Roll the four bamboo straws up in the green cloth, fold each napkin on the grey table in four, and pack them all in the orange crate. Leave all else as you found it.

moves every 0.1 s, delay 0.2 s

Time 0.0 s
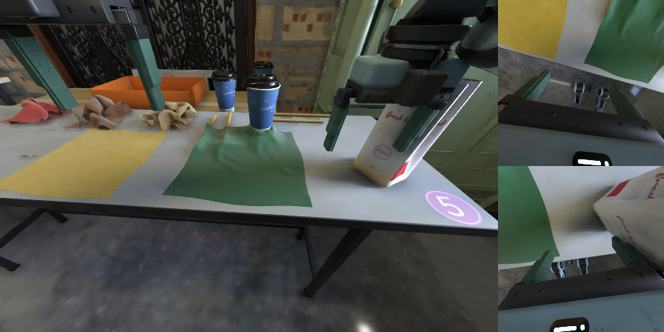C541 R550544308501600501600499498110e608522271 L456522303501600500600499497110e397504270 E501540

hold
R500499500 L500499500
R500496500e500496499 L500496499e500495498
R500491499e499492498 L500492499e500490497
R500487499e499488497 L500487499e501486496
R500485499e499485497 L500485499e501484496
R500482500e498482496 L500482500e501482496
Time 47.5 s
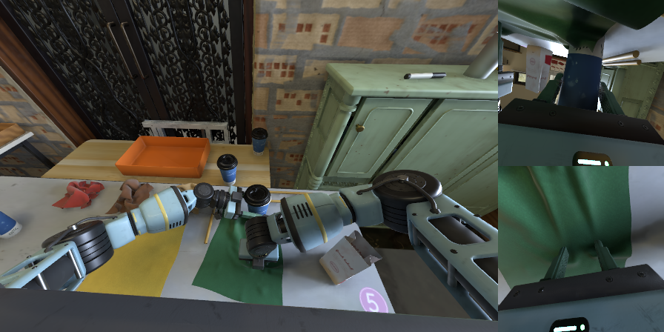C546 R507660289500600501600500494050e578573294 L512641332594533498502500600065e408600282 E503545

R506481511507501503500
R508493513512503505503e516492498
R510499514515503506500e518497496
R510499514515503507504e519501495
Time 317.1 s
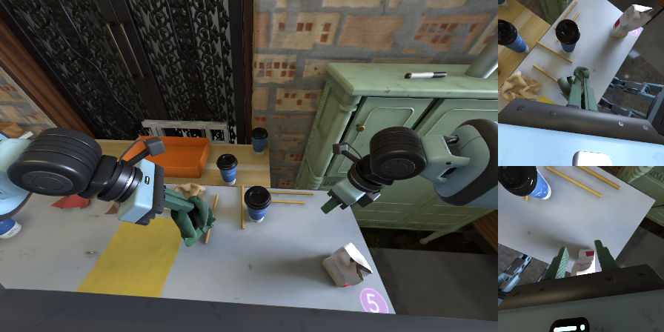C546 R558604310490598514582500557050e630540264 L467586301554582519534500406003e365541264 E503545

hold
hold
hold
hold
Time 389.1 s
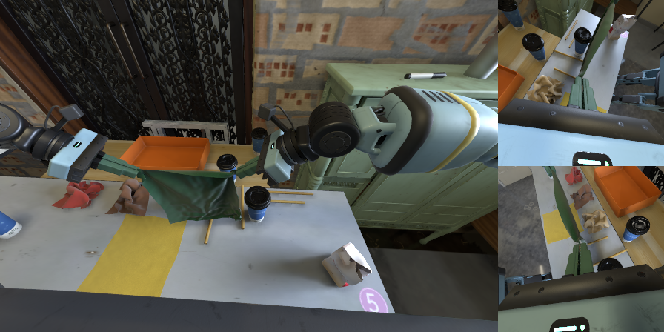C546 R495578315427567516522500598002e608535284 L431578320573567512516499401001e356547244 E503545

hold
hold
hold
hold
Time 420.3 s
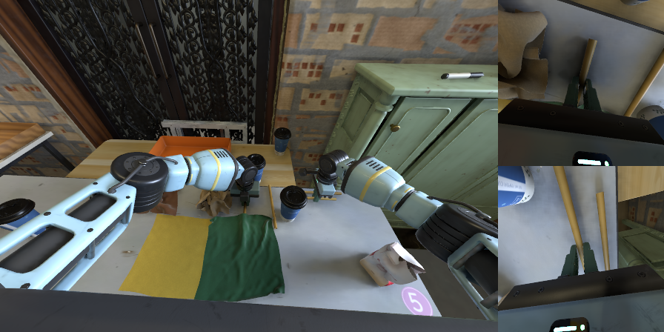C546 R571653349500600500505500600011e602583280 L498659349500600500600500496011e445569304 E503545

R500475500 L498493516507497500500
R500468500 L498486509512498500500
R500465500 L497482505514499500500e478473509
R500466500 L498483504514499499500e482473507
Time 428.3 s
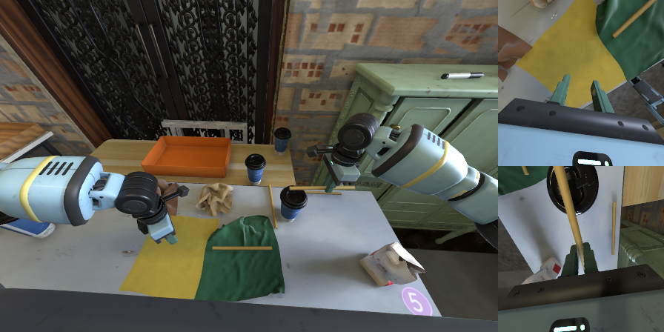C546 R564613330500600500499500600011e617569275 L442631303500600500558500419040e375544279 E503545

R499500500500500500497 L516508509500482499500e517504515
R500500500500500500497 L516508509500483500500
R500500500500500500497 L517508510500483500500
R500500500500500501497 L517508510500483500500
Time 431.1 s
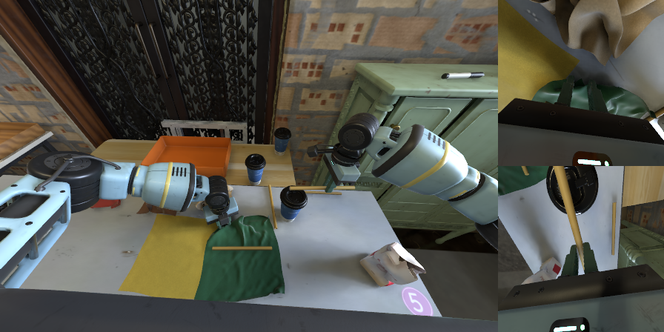C546 R564613330500600500499500600011e617569275 L477658324500600500592500539026e413565301 E503545

R500500500500500500497 L501503499
R500500500500500500497
R500500500500500500497 L500503500500500500490
R500500500500500500497 L499503500500500500490
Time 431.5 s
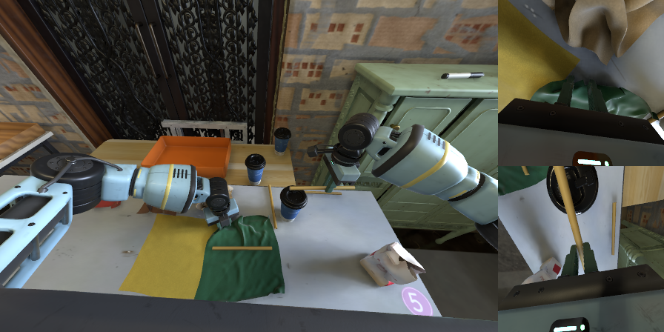C546 R564613331500600500499500600011e617569275 L477659323500600500592500540026e413567301 E503545

R500500500500500500497
R500500500500500500497
R500500501500500500497 L499503499500500500497
R500500501500500500497
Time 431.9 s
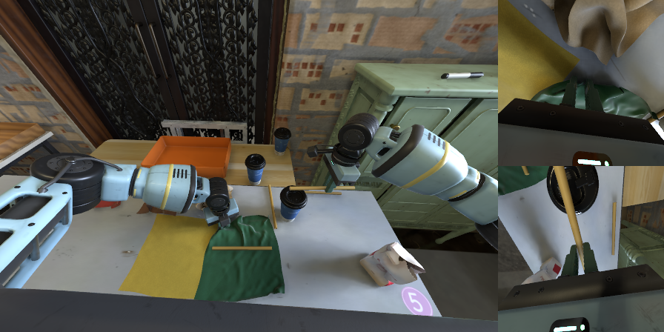C546 R564613330500600500499500600011e617569275 L477659323500600500592500540016e413567301 E503545

R500500500500500500497
R500500500500500500497 L499503500500500501496
R500500500500500500497
R500500501500500500497
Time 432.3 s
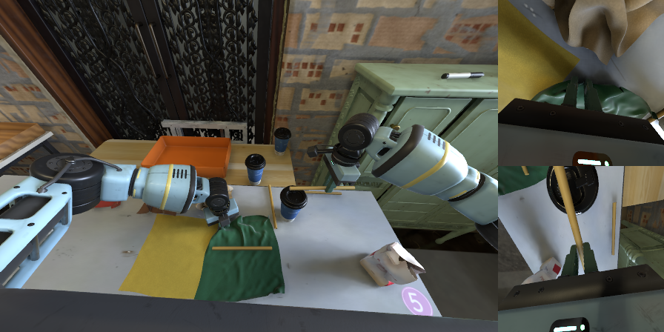C546 R564613330500600500499500600011e617569275 L477659323501600500592500540009e413567301 E503545

R500500500500500500497 L499503500500500500497
R500499500500500500497
R500499500500500500497 L499502499500500500505
R500500501500500500497
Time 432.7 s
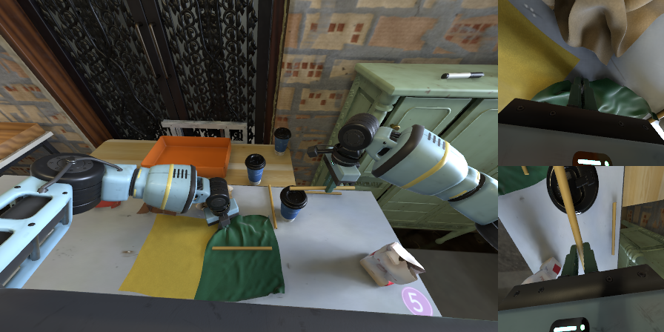C546 R564613330500600500499500600011e617569275 L477659323500600500592500540002e413567301 E503545

R500500501500500500497
R500500500500500500497 L499503500500500500495
R500500500500500500497
R500500500500500500497
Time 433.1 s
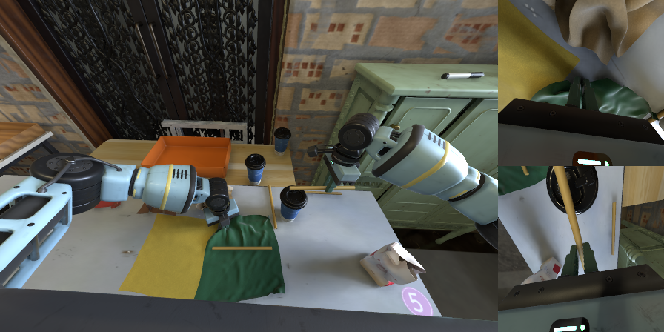C546 R565613331500600500499500600011e617569275 L477659323500600500592500540005e413567301 E503545

R500500500500500500497
R500500500500500500497 L499502500
R500500501500500500497 L498500501
R500500501500500500497 L497497501
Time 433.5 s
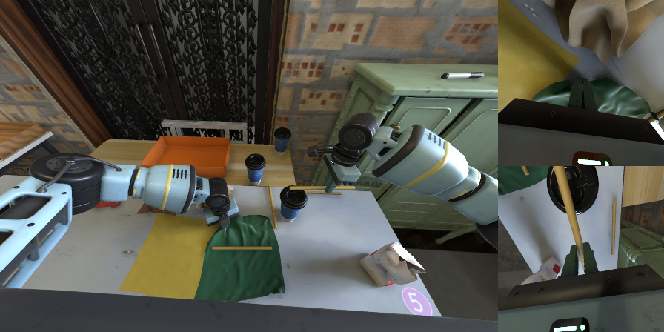C546 R564613330500600500499500600011e617569275 L477659323501600500592499540001e413567301 E503545

R500500500500500500497 L497495502
R500500500500500500497 L497494502
R500500500500500500497 L498496501
R500500500500500500497
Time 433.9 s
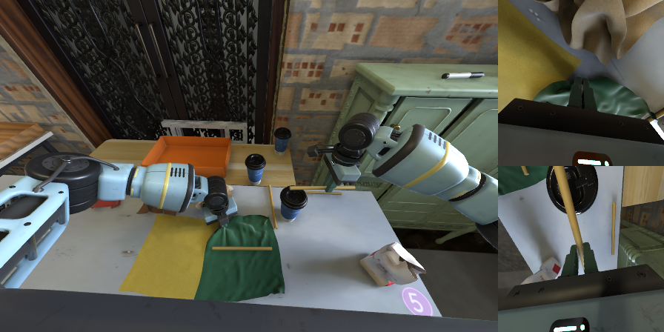C546 R565613330500600500499500600011e617569275 L476657323500600500592500540001e412566301 E503545

R500501500500500500497
R500501500500500500497
R500500500500500500497
R500500500500500500497
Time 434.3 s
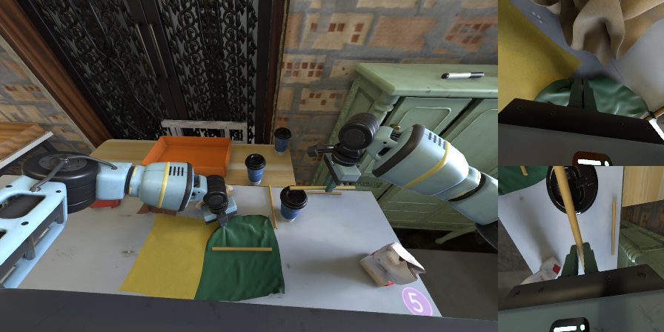C546 R565613331500600500499500600011e617569275 L476656324500600500592500540001e411565301 E503545

R500500500500500500497
R500500500500500500497
R500500500500500500497
R500500500500500500497
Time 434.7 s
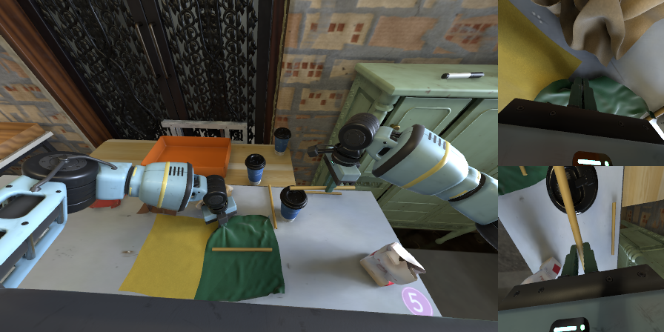C546 R565613331500600500499500600011e617569275 L476656324500600500592500540001e411565301 E503545

R500500500500500500497
hold
hold
hold
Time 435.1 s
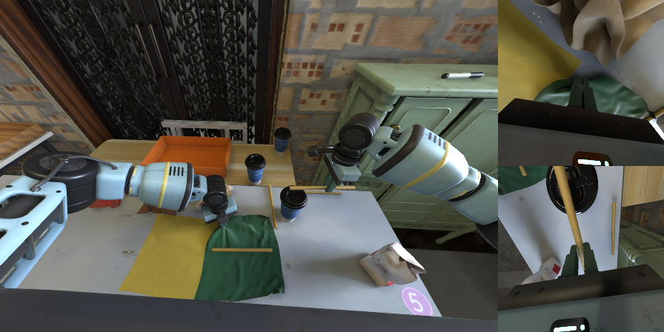C546 R565613331500600500499500600011e617569275 L476656324500600500592500540001e411565301 E503545

hold
L500495499506498504500
L500490497513496507500e507487505
L501487497516496507500
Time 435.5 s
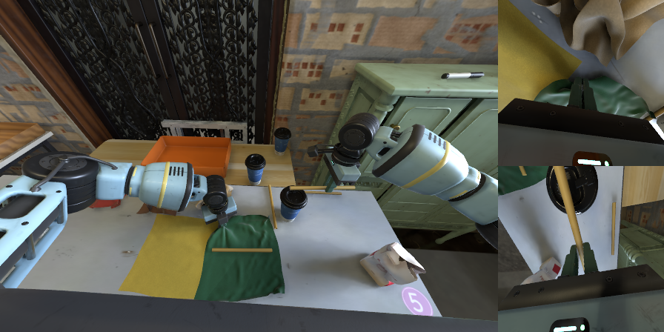C546 R565613331500600500499500600011e617569275 L476656324500600501592500540001e411565301 E503545

L501487497516496507500
L500490497515496508500
L500492497514497508500
L501494496514498508500
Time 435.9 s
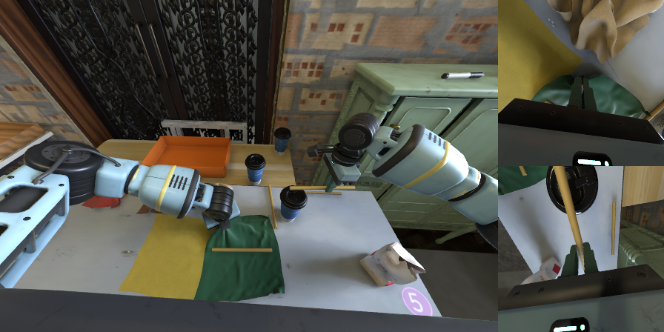C546 R565613331500600500499500600011e617569275 L476651322488596524589500546001e415561303 E503545

L501493496514499508500e521499505
L501493496514499508500
L501493497513499507500e518507501
R500500500 L501496497508499504500e510509499
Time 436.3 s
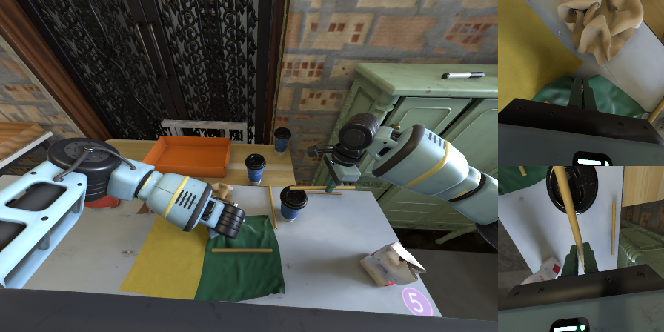C546 R565613330500600500499500600011e617569275 L476648321477589541588500548001e422561304 E503545

hold
L500501500501500501500
L500500501
hold
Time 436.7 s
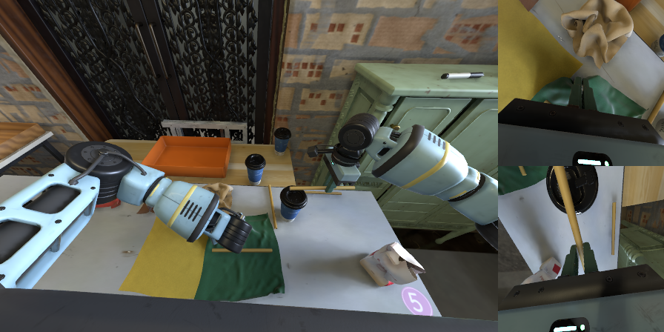C546 R565613331500600500499500600011e617569275 L476647320471581551587500549001e427563305 E503545

hold
hold
L500500499
L503502496
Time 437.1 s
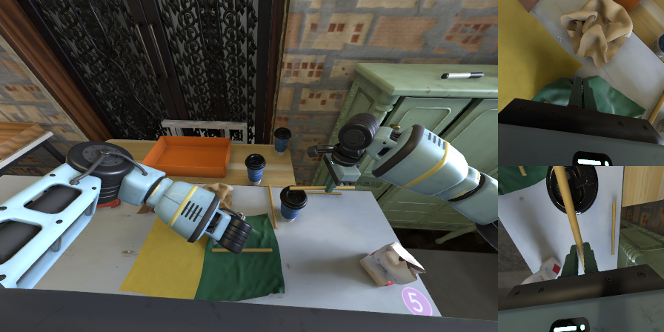C546 R565613331500600500499500600011e617569275 L476647320471581552587500549001e427563305 E503545

L506505493
L507507492
L507507492
L506508494
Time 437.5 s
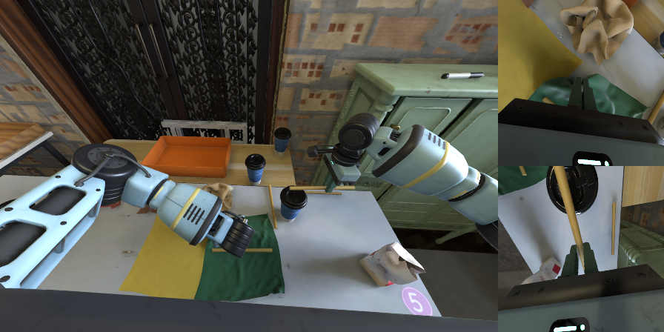C546 R565613331500600500499500600011e617569275 L478648318471581552587500549001e429564305 E503545

L504509496
L502509497
L503509497e500511497
L503509497e499514496
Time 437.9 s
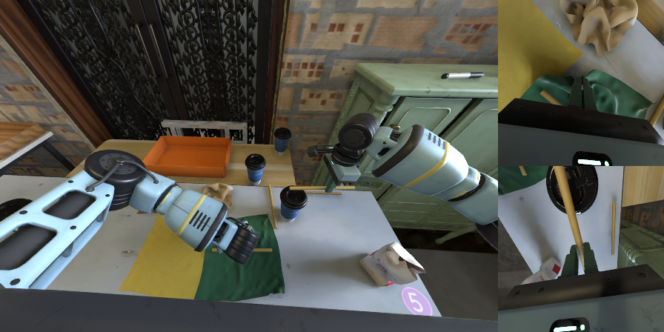C546 R565613331500600500499500600011e617569275 L480652316471581551587500549001e432568304 E503545

L502509497e498513496
L501505498e499508498
hold
hold
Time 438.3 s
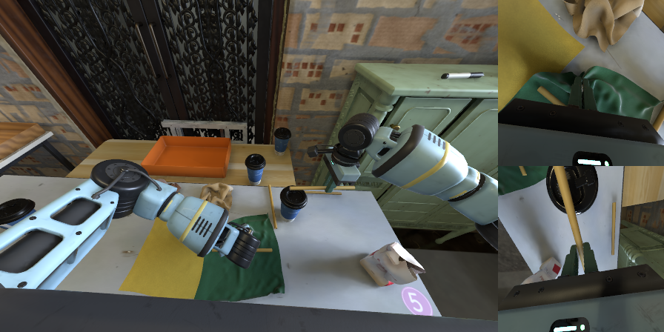C546 R565613331500600500499500600011e617569275 L481655315471581551587500549001e432573303 E503545

hold
hold
L497501506497500498500
L494502511495500497500
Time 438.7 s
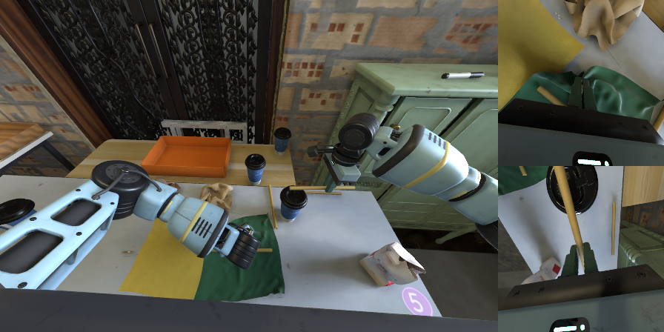C546 R565613330500600500499500600011e617569275 L481655314471581552587500549001e432574302 E503545

L491502514494499496500
L492503513494500496500
L493502511494501497500
L494502508493501497500
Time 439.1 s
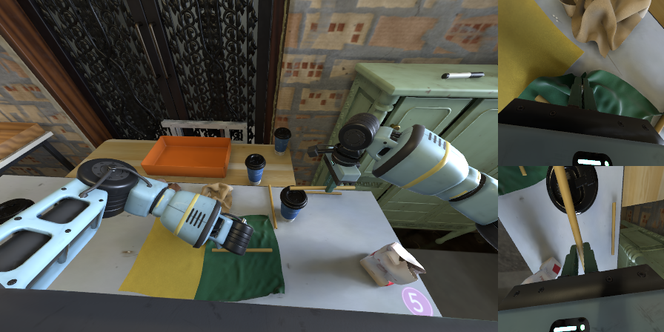C546 R565613330500600500499500600011e617569275 L479656318474585546587500549001e427572302 E503545

L494501507493501496500
L494501507493501496500
L494501507493501496500
L495501507494502496515
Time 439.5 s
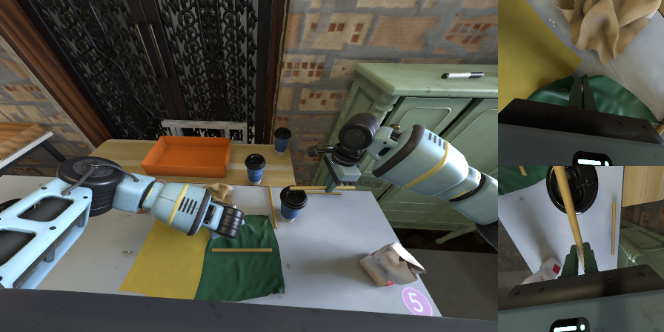C546 R565613330500600500499500600011e617569275 L476657322480591537588500548001e420570302 E503545

L497500505496501498511
L499500501e500496501
L500500500500500500500
hold
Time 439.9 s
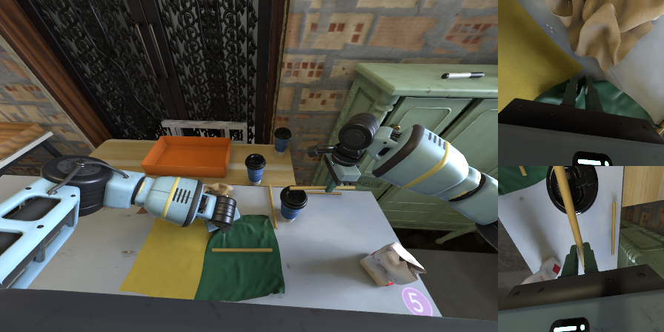C546 R565613330500600500499500600011e617569275 L474657325484594530589500546012e415569301 E503545

hold
hold
hold
hold
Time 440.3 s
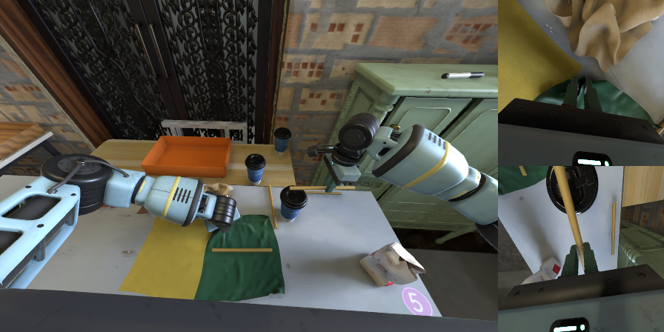C546 R565613330500600500499500600011e617569275 L474657325484594530589500546012e416568301 E503545

hold
hold
hold
hold
